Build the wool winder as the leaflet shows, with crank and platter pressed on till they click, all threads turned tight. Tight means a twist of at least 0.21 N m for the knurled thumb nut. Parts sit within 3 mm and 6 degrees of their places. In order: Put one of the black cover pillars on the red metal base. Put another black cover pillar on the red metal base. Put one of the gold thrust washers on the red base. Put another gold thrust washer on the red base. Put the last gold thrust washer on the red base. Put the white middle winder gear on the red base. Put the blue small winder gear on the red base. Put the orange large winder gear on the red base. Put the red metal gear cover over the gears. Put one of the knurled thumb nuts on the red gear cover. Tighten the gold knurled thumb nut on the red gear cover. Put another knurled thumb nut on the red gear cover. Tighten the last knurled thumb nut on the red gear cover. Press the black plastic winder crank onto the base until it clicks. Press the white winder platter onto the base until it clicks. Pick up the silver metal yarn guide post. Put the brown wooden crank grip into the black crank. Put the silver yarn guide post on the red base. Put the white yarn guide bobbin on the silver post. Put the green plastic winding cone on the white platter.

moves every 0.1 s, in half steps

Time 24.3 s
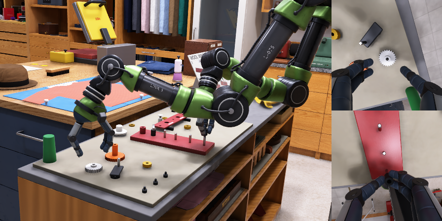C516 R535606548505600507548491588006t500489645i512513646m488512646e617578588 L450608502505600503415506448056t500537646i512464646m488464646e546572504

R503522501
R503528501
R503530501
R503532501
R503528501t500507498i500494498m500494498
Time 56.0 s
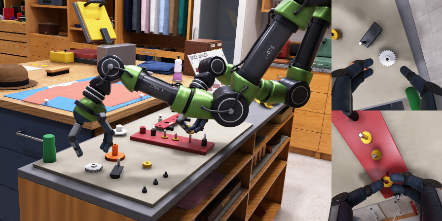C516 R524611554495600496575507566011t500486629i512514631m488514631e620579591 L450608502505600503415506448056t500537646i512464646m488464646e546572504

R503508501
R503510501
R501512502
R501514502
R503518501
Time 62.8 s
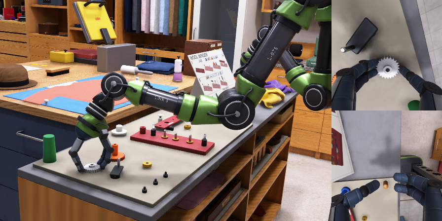C516 R595588655505600498588494453025t500478629i512521631m488521631e648582591 L450619500501600501414501448044t500535646i512474647m488475646e550574504

Lt500499500i500505500m500505500
Lt500499500i500505500m500505500
L503502501t500500501i500505500m500501500
Li500501500
Lt500496499i500502499m500502499
Lt500492498i500504498m500505498
Lt500490498i500506498m500507498
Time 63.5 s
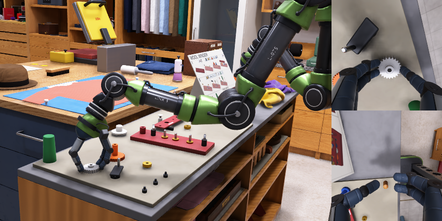C516 R595588655505600497588494453025t500478629i512521631m488521631e648582591 L450619500501600501415501448040t500536645i512478646m488479646e550574504

hold
hold
L507484503
L509464506
L522440519i500506499
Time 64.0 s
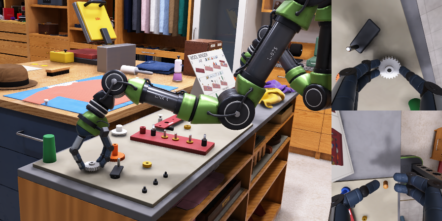C516 R594588655505600498588494453025t500478629i512521631m488521631e648582591 L451617501502600501415502448039t500535645i512478646m488479646e550574504

L538426535
L565424558500502500500
L583428579500504500500
L601442594
L609456603499504498500
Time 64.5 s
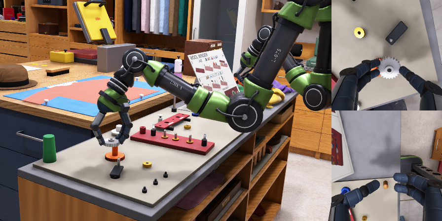C516 R595588655505600498588494453025t500478629i512521631m488521631e648582591 L465603515501600501414501450039t500535645i512478647m488479646e558577507

L615470606499504498500
L618482609499506498500
L619490611500506500500
L619498611
L618506609502504499500
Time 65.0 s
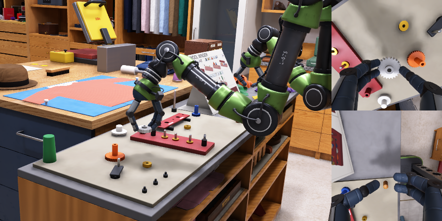C516 R595588655505600497588494453025t500478629i512521631m488521631e648582591 L489600537500600500412500452039t500535645i512478647m488479646e572580510

L618512609501504497500
L614518604501504497500
L607524600500504500500
L589532580500504500500
L567534561
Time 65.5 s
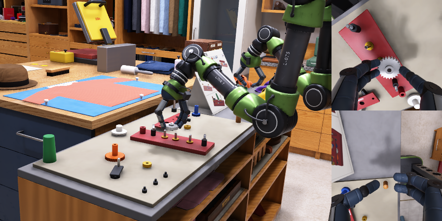C516 R595588655505600497588494453025t500478629i512521631m488521631e648582591 L510604558500600499411500455039t500535645i512478647m488479646e581581509

L540528536
hold
hold
L503500501502500499500
hold
hold
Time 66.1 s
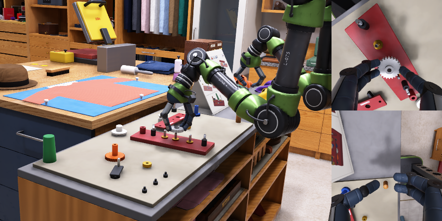C516 R595588655505600497588494453025t500478629i512521631m488521631e648582591 L513607561501600500411501455039t500535645i512478647m488479646e582582509

L499502498501500497500
L498506497500500493500
L498510497
L499512498i500507498
L502514499
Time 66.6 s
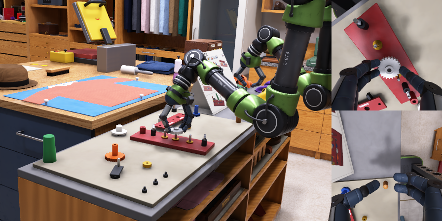C516 R595588655505600497588494453025t500478629i512521631m488521631e648582591 L513609561504600499411503455039t500535645i512478647m488479646e581582509

L502514499
L502518499
L502522499t500494499i500505498m500505499
L502522499t500498500i500502500m500502500
L502518499t500501500i500499500m500499500
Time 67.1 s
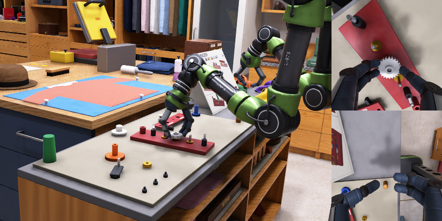C516 R595588655505600497588494453025t500478629i512521631m488521631e648582591 L513613561504600499411503455040t500535645i512478647m488479647e582582508

L502512499t500502500i500498500m500498500
Lt500503500i500497500m500497500
Lt500504500i500496500m500496500
Lt500505500i500489500m500489500
Lt500502500
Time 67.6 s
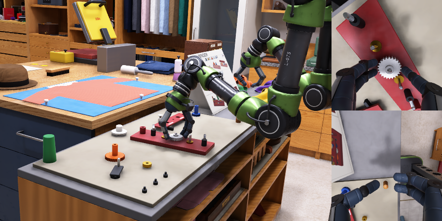C516 R595588655505600497588494453025t500478629i512521631m488521631e648582591 L513614561504600499411503455053t500540645i512470647m488471647e583582508

Lt500498501m500492500
Lt500495501
hold
L501498497
hold
hold
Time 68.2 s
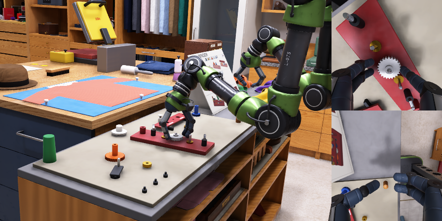C516 R595588655505600497588494453025t500478629i512521631m488521631e648582591 L513614561504600499411503455054t500536646i512466647m488466647e583582508

hold
L502478499
L501458502
L503446512500504500500
L509448528500506500500
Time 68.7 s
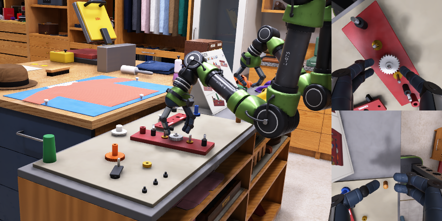C516 R595588655505600497588494453025t500478629i512521631m488521631e648582591 L513609561504600500410503456053t500536646i512466647m488466647e581582509

L517458556500508500500
L523470583500512500500t500495500i500504500m500504500
L531482612502516499500t500488500i500512500m500512500
L535488633502520499500t500487500i500512500m500512500
L539492647503524498500t500497499i500502499m500502499
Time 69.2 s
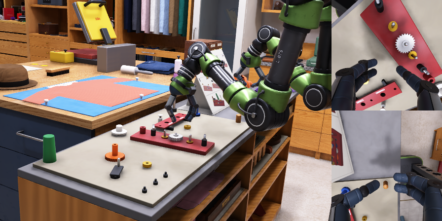C516 R595588655505600497588494453025t500478629i512521631m488521631e648582591 L517603579504600499407503464035t500526646i512474647m488474647e576580519

L543496652503526498500t500493498i500505499m500505499
L543498652503528498500t500498500i500501500m500501500
L543498652503528498500t500494499i500505500m500504500
L543498652503528498500t500493498i500506499m500505499
L541498653503528498500t500499500i500501500m500501500
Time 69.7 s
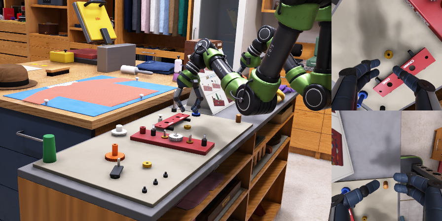C516 R595588655505600497588494453025t500478629i512521631m488521631e648582591 L526603611505600499402505483024t500520644i512479646m488478646e572573539

L541498653503528498500t500503501i500500501m500501500
L540500651503526498500i500499501
L540504648503524498500t500502501m500500501
L539508639503520498500
L534514617503516498500
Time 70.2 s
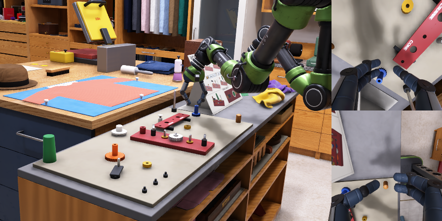C516 R595588655505600497588494453025t500478629i512521631m488521631e648582591 L534604642507600498400507501026t500522646i512479647m488479647e571560560

L524518587503512498500
L514516551
L505508523
L502502506
hold
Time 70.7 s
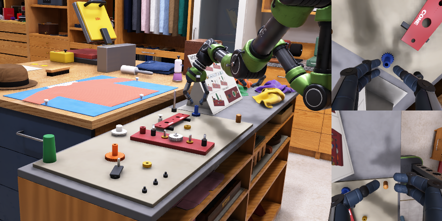C516 R595588655505600497588494453025t500478629i512521631m488521631e648582591 L537607654508600499400508506026t500522646i512479647m488479647e571552569

hold
hold
L501508497501500502500
L498516497
L499526496
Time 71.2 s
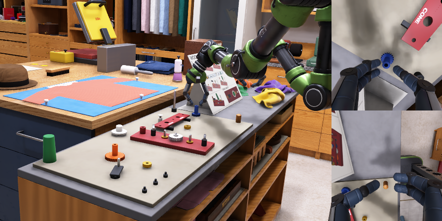C516 R595588655505600497588494453025t500478629i512521631m488521631e648582591 L537608654507600499400507506026t500522646i512479647m488479647e571552569

L499532496501500502500
L499534496
L501530497
L501524497
L501516497
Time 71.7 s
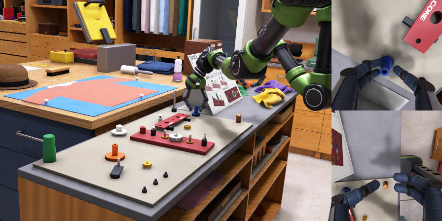C516 R595588655505600497588494453025t500478629i512521631m488521631e648582591 L537615654507600500400507506026t500522646i512479647m488479647e571552569

hold
hold
hold
Lt500495500i500505500m500505500
Li500506500m500506500
Lt500495500i500506500m500506500
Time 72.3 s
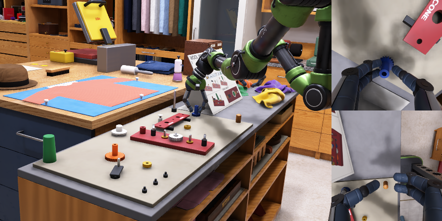C516 R595588655505600497588494453025t500478629i512521631m488521631e648582591 L537616654507600500400507506019t500519646i512482647m488482647e571552569

Lt500495500i500506500m500506500
Lt500495500i500506500m500506500
Lt500495500i500506500m500506500
Lt500499500i500501500m500506500
Lt500500499i500501499m500506499
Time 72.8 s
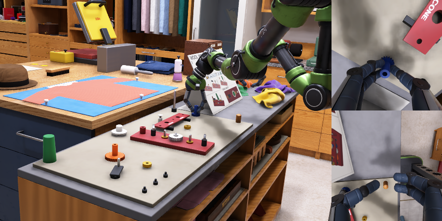C516 R595588655505600497588494453025t500478629i512521631m488521631e648582591 L537616654507600500400507506009t500514646i512487648m488490647e571552569

Lt500495498i500506498m500503499
Lt500489496i500509497m500505497
Lt500488496i500510497m500505497
Lm500506497
Lm500507497
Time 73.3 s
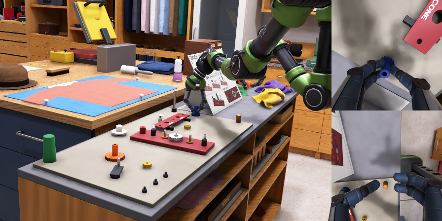C516 R595588655505600497588494453025t500478629i512521631m488521631e648582591 L537616654507600500400507506006t500513645i512488647m488491647e571552569

Li500510496
Lt500490496
Lm500508497
hold
L499488496t500489496
L498468494t500489495
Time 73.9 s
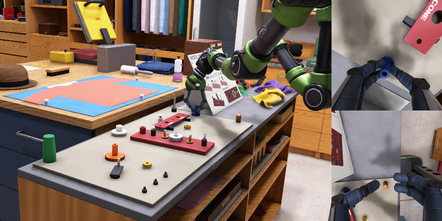C516 R595588655505600497588494453025t500478629i512521631m488521631e648582591 L537615654507600500400507506006t500513645i512488647m488491647e571552569

L493446478i500511495m500508496
L485430455t500488495
L471424423500498500500m500509496
L459428391500496500500t500487495i500512495m500510496
L450438366499496498500
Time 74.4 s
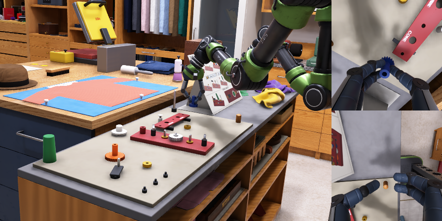C516 R595588655505600497588494453025t500478629i512521631m488521631e648582591 L531601641506600501400506505006t500512645i512488647m488491646e571560560

L444450350499496498500
L441464342499496498500
L439476339499496498500
L438488337497494499500
L438496337
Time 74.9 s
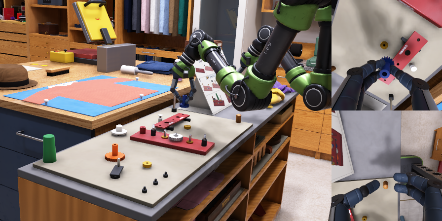C516 R595588655505600497588494453025t500478629i512521631m488521631e648582591 L519595609507600501400507502006t500512645i512488647m488491646e569572540

L438502337497494499500
L437508340
L439514342500496500500
L440520343498496501500
L448526359
